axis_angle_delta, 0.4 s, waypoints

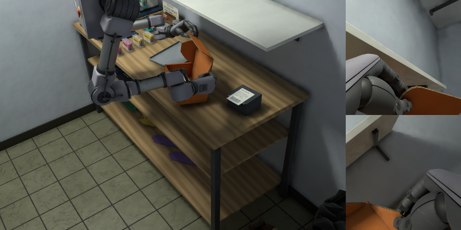R 404 -129 195, 48 84 -25, 87 -49 0, 0, tips 16 40 124, 21 54 126, 5 52 124, -11 49 120, -28 49 109. L 434 111 272, 24 -94 -22, -59 4 -80, 0, tips 15 -43 124, 21 -56 125, 5 -55 125, -11 -54 123, -29 -52 109. Base. Camera -239 -1514 1205, 25 74 -63, 93 -36 -6

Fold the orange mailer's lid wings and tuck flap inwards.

right position: 0.7 1.0 -0.3; rotation: -0.04 0.03 -1.00 4.2; thumb: 0.1 1.8 -0.7; index: -0.1 -1.4 -0.6; middle: 0.0 -0.2 -0.1; ring: 0.0 0.1 0.0; little: 0.0 0.0 0.0
left position: -0.8 -1.5 -0.2; rotation: -0.02 0.08 1.00 7.8; thumb: 0.3 -1.8 -0.8; index: -0.1 1.0 -0.4; middle: 0.0 0.5 -0.2; ring: 0.0 0.5 -0.2; little: 0.0 0.0 0.0
base: 0.0 0.0 0.0
